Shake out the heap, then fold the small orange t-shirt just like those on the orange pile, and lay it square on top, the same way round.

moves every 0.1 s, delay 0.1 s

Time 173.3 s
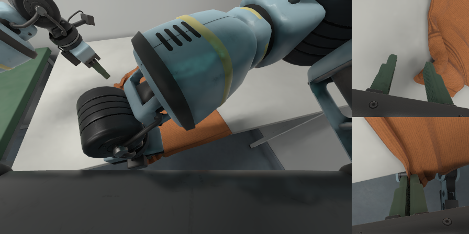C561 R481590268500600500597500523003e550515296 L432578343512598515576501435040e379541275 E500560

L499486499497500503500
hold
hold
hold
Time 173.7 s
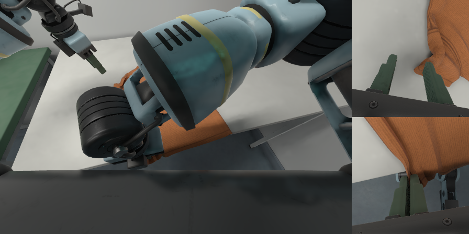C561 R481590268500600500597500523003e550515296 L431573342509599511576501434040e382538278 E500560

hold
L501506494500507499500
L501512487499513499497
L501514484499515499500
L501513485499515499496
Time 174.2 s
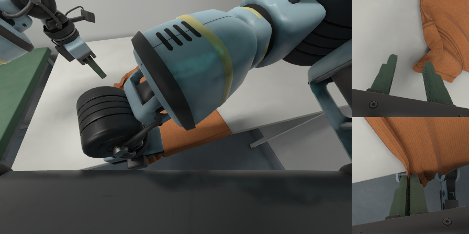C561 R481590268500600500597500523003e550515296 L432577339511599509567500426037e380539276 E500560

L501513487499515499500
L501513489499514499500
L501512492499514500500
L501512495499514500500
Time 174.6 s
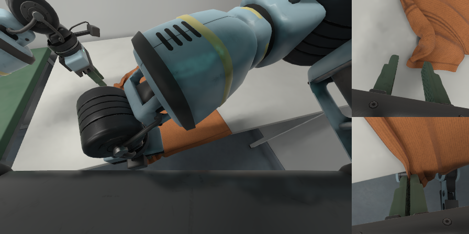C561 R481590268500600500597500523003e550515296 L432582333513599506549498413035e377542273 E500560

L501513497499509500500
L500512498
L500511498
L500511499
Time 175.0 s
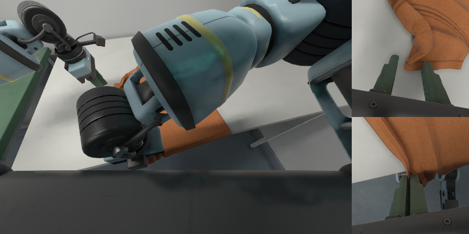C561 R481590268500600500597500523003e550515296 L432588332514599503539498408035e377544273 E500560

L500511500
L500510500
L500506500
hold
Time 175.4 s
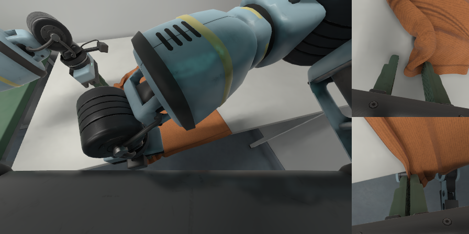C561 R481590268500600500597500523003e550515296 L432592332514599503539498408035e377546272 E500560

L500502500500500500490
hold
hold
hold
L500502500500500500492
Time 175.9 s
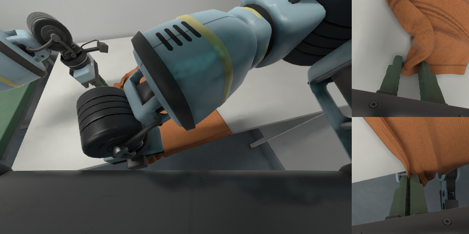C561 R481590268500600500597500523003e550515296 L432592332514599503539497408025e377546272 E500560

hold
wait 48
L500502501500500500491
hold
hold
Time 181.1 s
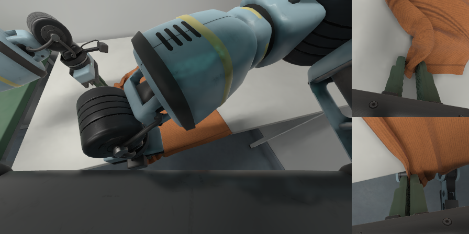C561 R481590268500600500597500523003e550515296 L433592332514599503539497408017e377546272 E500560

hold
L499502500500500500495
hold
hold
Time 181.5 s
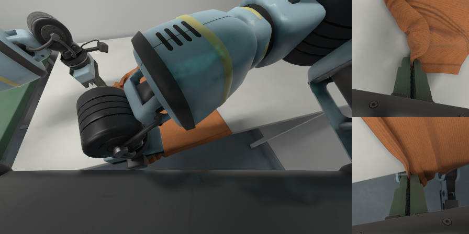C561 R481590268500600500597500523003e550515296 L432592332514599503539497408003e377546272 E500560

hold
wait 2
R498499499500498501500 L500497501500493500500
R497497498500497501500 L500493501500486501500
R496496497499497501500 L500489501500483501500
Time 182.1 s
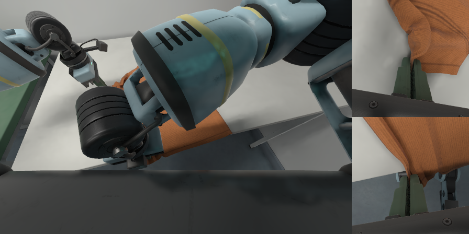C561 R481590268499600500597501524003e550515296 L433591332514599504545497411003e377546272 E500560

R497495497499497502500 L501488500499483501500
R498495497500497502500 L501488500499484501500e501492502
R498495498500496502500 L501488501499484501500e501491502
R498495498499496501500 L501488501499484500500
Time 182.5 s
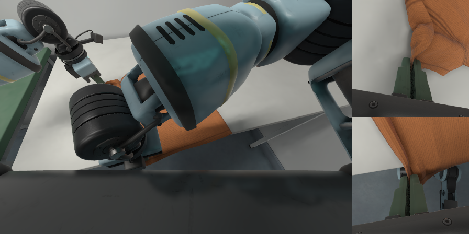C561 R479588267497600499596503529003e550515296 L433586332511599506566497425003e377544273 E500560

R499495499499497501500 L502488501499483500500
R499495499500497502500 L502487501500483501500
R499495499500497502500 L502487501500484501500
R499494499499497501500 L503486501499484501500
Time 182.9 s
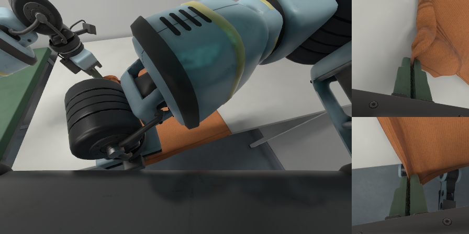C561 R479586266494600499594506534003e551515296 L434581333509599508582497444003e378541274 E500560

R500494500499497501500 L503486501499484501500
R500493500499498502500 L505486503500484501500
R500493500499499503500 L508485504500485501500
R501492500499500503500 L513484505500485502500
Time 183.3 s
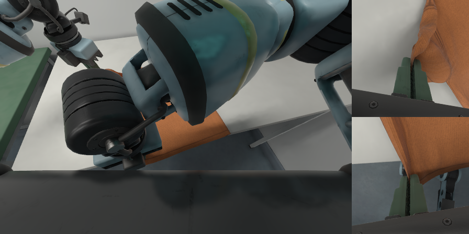C561 R479583266492600497593509537003e553515296 L436574333506599509594497465003e380539276 E500560

R502492500499500503500 L516485506501485502500
R503493500498500503500 L518486507501485502500
R504494501498500503500 L518488507501485501500
R505495502499500503500 L519490507501485501500
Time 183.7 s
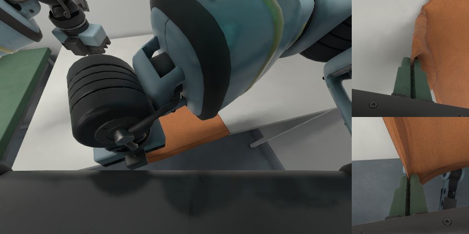C561 R480580266487599495592514536003e557514297 L442568336502599510599500486003e386536282 E500560

R506496502499499503500 L519492507501485501500e517490512
R508497503498499503500e516500501 L520493508501486501500e518486512
R511498504498500503500 L520494508502486501500e519484511
R512498505499500503500 L521495508502485501500e519486510
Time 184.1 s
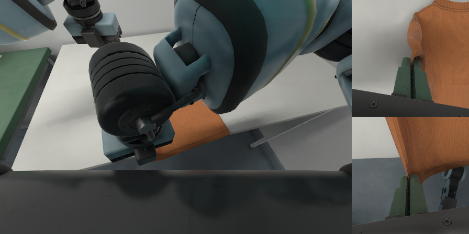C561 R483578268483598493591518536003e563515297 L451565339498599511600501508003e394531287 E500560

R511499504499500503500 L521497508502485501500e521492511
R511500504499500503500 L521500509502485501500
R511501504499500503500 L520502509502485501500
R510502504499500503500 L520504508503485501500
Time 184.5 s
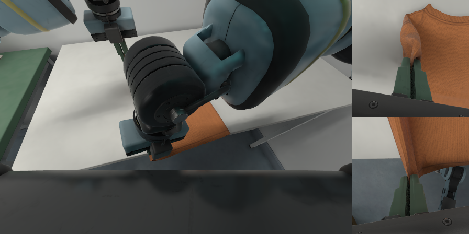C561 R488578269478597492590523536003e571516297 L460564343494599513595502531003e403527292 E500560

R510502504498500503500 L521505508503485501500
R510503504498500503500 L520506508502485500500
R510503504499500503500 L519508508502485500500
R509504504499500503500 L518510508503485501500
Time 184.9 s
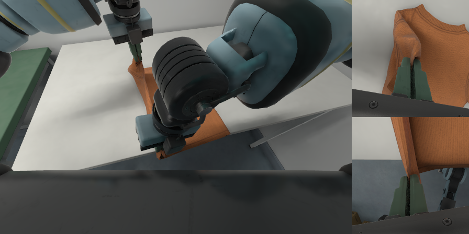C561 R492579271474596490589528536003e579519297 L469566347490599514586501552003e412527295 E500560

R508505503499500503500 L518511507504486501500
R508507503499500503500 L517513507504486500500
R508507503498500503500 L516515507504485500500
R507507502498500502500 L513516506503485500500
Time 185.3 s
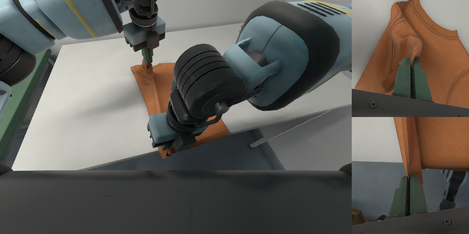C561 R496581273469595489588533535003e586523296 L477571350486598516572499569003e421529298 E500560

R506508502499500502500 L511516504503485500500
R504508502499500503500 L508515504504487500500
R503507501499500503500 L507515503504489500500
R503506501499500502500 L506514503503489500500
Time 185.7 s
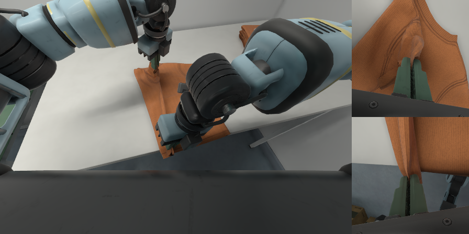C561 R498584274466593487587537534003e592527295 L481578352483597518557495582003e427532300 E500560

R503506501499500502500 L506514502503489500500
R502507501499499502500 L505514502503489500500
R502507500499499502500 L503515502503489500500
R501507500499500502500 L502515502504489500500
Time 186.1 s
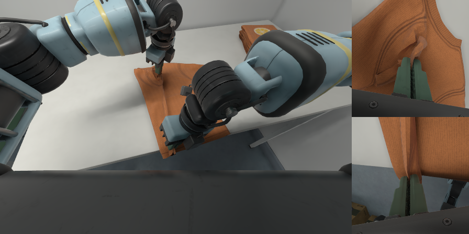C561 R499587274463592485585540534003e595530294 L484584352480596518542492590003e431535300 E500560

R501507500499500503500 L501514501503489500500
R500504500499500502500 L501509500502493500500
hold
hold
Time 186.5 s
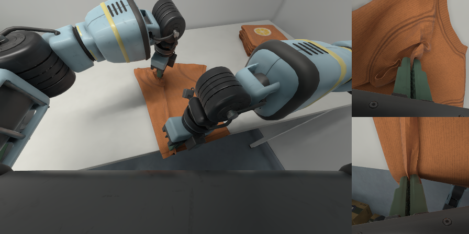C561 R499589274460591484584542533003e597533294 L484589353477595519531488594003e433538300 E500560

hold
R497495498501500498500 L493490497499506499500
R494491496502500495500 L486480493497513498500
R492489495502501494500 L481475490497515498500
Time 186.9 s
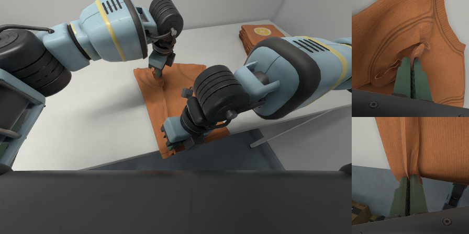C561 R498588274462592485585540534003e595532294 L482586351479596520537489592003e430538300 E500560

R492490496502501494500 L482477489497515499500
R492490496502501495500 L483479490497515499500
R492491496502500495500e478483504 L483481491496515498500
R491493496502500494500 L482484491496515498500
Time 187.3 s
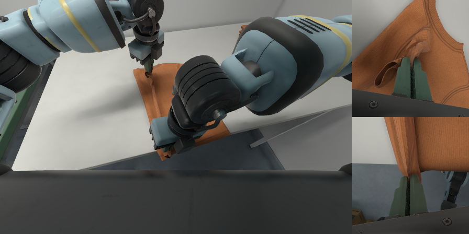C561 R495583272470595489589532534003e587526296 L475577347486597519556492582003e419533298 E500560

R491495496502501494500 L482487490497515498500
R491496496502501495500 L482491490497515498500e476495491
R491498496502501495500 L482494490497515498500
R490500496502500495500 L480498490498515499500
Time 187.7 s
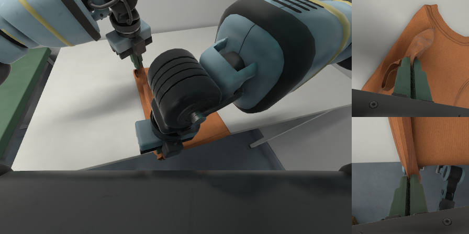C561 R491581270478597492591523534003e577519297 L467571343493598517573493568003e408531294 E500560

R489501495502500495500 L477500490499516499500
R487501495502500495500 L475502489499516499500
R485502494502500496500 L474502488499515499500
R485502494501500496500 L473502489500515499500
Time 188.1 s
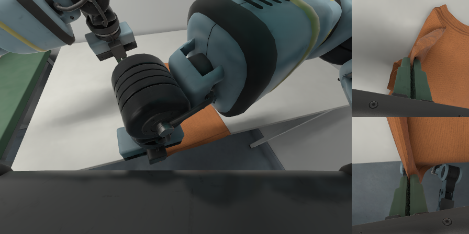C561 R486581268486599495593515534003e567516298 L457571338498599516587493549003e397532289 E500560

R485502494501500496500 L473502489500516499500
R486502495502500496500 L474503489499516499500
R487503495502500496500 L476503489499515498500
R488503496502500495500 L479503490499515498500
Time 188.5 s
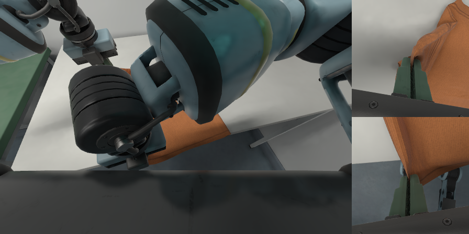C561 R480582266492600497593509535003e555515297 L445572333504599516596492527003e385534281 E500560

R490503496502500495500 L483503491499516499500
R494502498501500496500 L488504494499516499500
R497502499501500497500 L494504496500513499500
R499502500500500500500 L499503499500502501500
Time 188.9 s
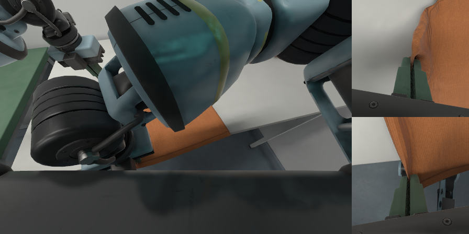C561 R476583265498600499594502535003e547514295 L439574329509599513599490505003e378536274 E500560

R501501500499500503500 L504503501500491504500e506495506
R504501501498500505500 L509503503500485505500
R505501502498500506500 L513503504501484505500
R507501503498500505500 L517505505501484504500
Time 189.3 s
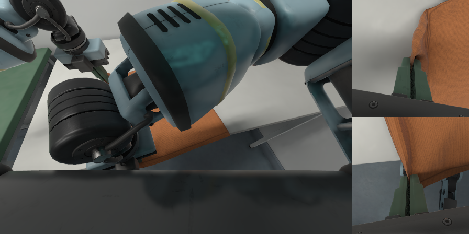C561 R477585265494600498594507535003e549515296 L441576330502599514598495518003e380536276 E500560

R508500503498500505500 L519504507501484504500
R509500504498500505500 L522504508500484505500
R509501504498500506500 L523504508500484505500
R510501503498500506500 L524504508501484505500
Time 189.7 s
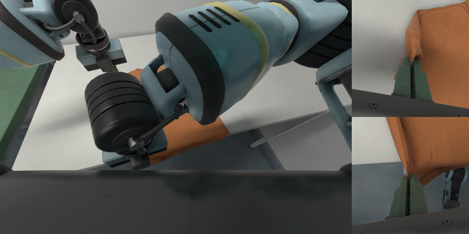C561 R480585266486599495593515534003e557517298 L450578333493599514591501541003e389535284 E500560

R510500503498500505500 L523503507501484504500
R509500503498500505500 L522503507501484504500
R508501503498500505500 L520504507501484504500e527490513
R508501504498500505500 L519504506502485504500e526485511
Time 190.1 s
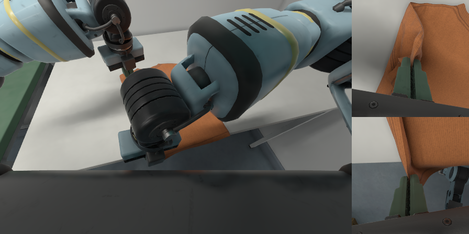C561 R484585267477597492591524534003e567521299 L460579336483598512579506562003e402535292 E500560

R508501503498500505500 L518503506504486503500e523491509
R507501503498500504500 L519503506505486502500e522498508
R507502503498500504500 L518503507505486501500e521500507
R507501503499500505500 L518503507505486501500e522494506
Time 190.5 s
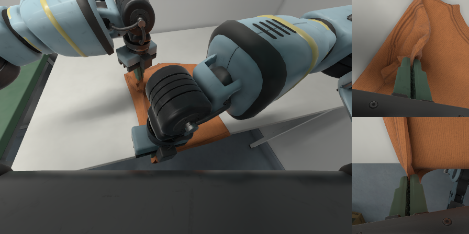C561 R487585269471595489589531533003e575524298 L468580339477596513563505577003e412531296 E500560

R508502503499500505500 L518504506505486502500e523490505
R508502502498500504500 L518503506505486502500e525492505
R507502502498500504500 L517503506505486502500e525499505
R506502503498500504500 L516504506505486502500
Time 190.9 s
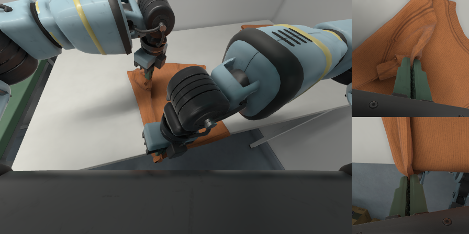C561 R491586270465593487587538532003e583527298 L475582342471595514545500589003e423528298 E500560

R506502502498500504500e515504496 L515505505504487502500
R506502502499500504500e515503496 L514505505503489501500
R506502503499500503500 L514505505503492501500
R506503503499500502500 L513507505502494501500
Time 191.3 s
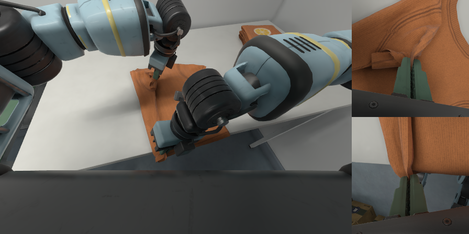C561 R493587271459590485585543531003e590529296 L482584344466593514528496596003e433529300 E500560

R505502502499500502500 L513506505502494501500
R505503501499500502500 L513508504501494501500
R504503502500500502500 L512507504501494501500
R503502501 L507504503501496501500
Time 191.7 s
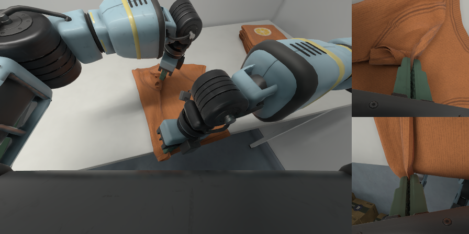C561 R496588272457589484583546530003e594532295 L488587346464592512520495598003e441531300 E500560

R501501500
L499500500
hold
hold
